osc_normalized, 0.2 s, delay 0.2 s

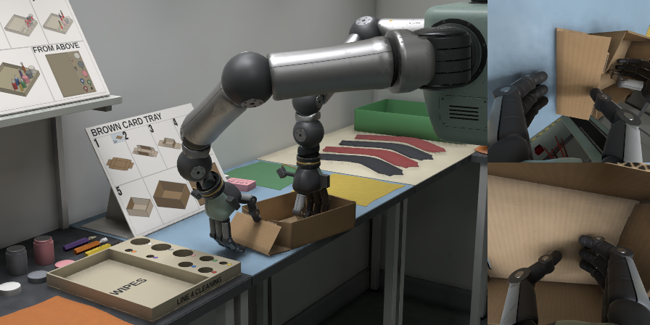R 471 -37 19, 0 -3 -100, -7 -100 3, 26, tips 0 -20 142, 23 24 145, 0 24 145, -23 24 145. L 536 167 46, -19 -57 -80, -24 -76 60, 67, tips 0 44 145, 23 -41 147, 0 -41 147, -23 -42 146. Base. Camera -358 1613 646, 51 -82 -25, -85 -52 -1

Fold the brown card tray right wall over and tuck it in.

[0.000, 0.000, 0.000, 0.000, 0.000, 0.000, 0.40, 0.000, 0.000, 0.000, 0.000, 0.000, 0.000, 0.000, 0.000, 0.000, 0.000, 0.000, 0.000, -0.007, -0.018, -0.007, 0.038, -0.004, -0.001, -0.08, 0.000, 0.000, 0.000, 0.000, 0.000, 0.000, 0.000, 0.000, 0.000, 0.000, 0.000, 0.000, 0.000, 0.000, 0.000]
